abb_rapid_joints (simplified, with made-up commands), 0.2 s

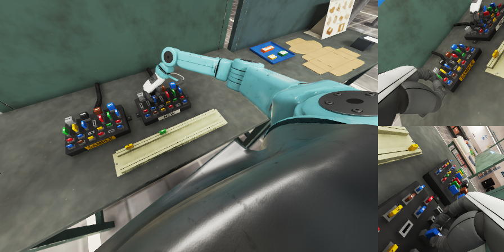R joints 67 37 -65 70 95 -58 -65, 585 -183 68, 20 2 -98, 16 99 5, 3, tips 14 38 124, 24 55 125, 4 56 125. L joints 78 93 -61 139 84 -63 25, 363 303 238, 0 0 -100, -91 42 0, 0, tips 33 -78 95, 29 -110 121, 6 -40 64. Torso joints 346. Base. Camera 108 -42 528, 43 -33 -84, -61 -80 0
T_ROB_R: MoveAbsJ [67.0,36.6,-64.6,69.7,95.4,-58.1,-64.9], v10, fine, tool0;
T_ROB_R: g_MoveTo 2.6;
T_ROB_R: Set_thumb [14.0,38.1,123.9];
T_ROB_R: Set_index [24.5,55.5,124.6];
T_ROB_R: Set_middle [4.5,55.9,124.7];
T_ROB_L: MoveAbsJ [78.0,93.0,-61.0,139.3,84.5,-62.7,25.0], v10, fine, tool0;
T_ROB_L: g_MoveTo 0.0;
T_ROB_L: Set_thumb [32.6,-78.2,94.7];
T_ROB_L: Set_index [28.7,-109.6,121.3];
T_ROB_L: Set_middle [5.6,-39.9,63.7];
Set_torso [345.9];
Set_base [0.0,0.0,0.0];

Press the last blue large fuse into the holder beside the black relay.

T_ROB_R: MoveAbsJ [66.0,36.0,-64.8,68.1,95.5,-57.7,-66.3], v60, fine, tool0;
T_ROB_R: g_MoveTo 0.0;
T_ROB_R: Set_thumb [18.9,68.3,109.5];
T_ROB_R: Set_index [21.0,41.4,118.5];
T_ROB_R: Set_middle [4.9,41.4,117.6];
T_ROB_L: MoveAbsJ [78.0,92.5,-60.9,139.1,84.5,-63.0,25.1], v10, fine, tool0;
T_ROB_L: Set_thumb [32.5,-78.4,94.7];
T_ROB_L: Set_index [28.6,-108.7,121.3];
T_ROB_L: Set_middle [5.5,-40.3,64.0];
